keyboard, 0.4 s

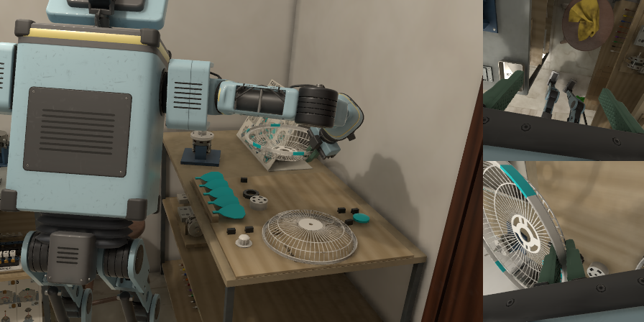R 262 588 1537, -35 80 50, 46 61 -65, 9. L -566 512 1719, 0 100 0, 97 0 23, 110. Base. Camera 754, 3 37 93, 100 -7 0

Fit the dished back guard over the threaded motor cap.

R> a93 r37 w44 e4 x9
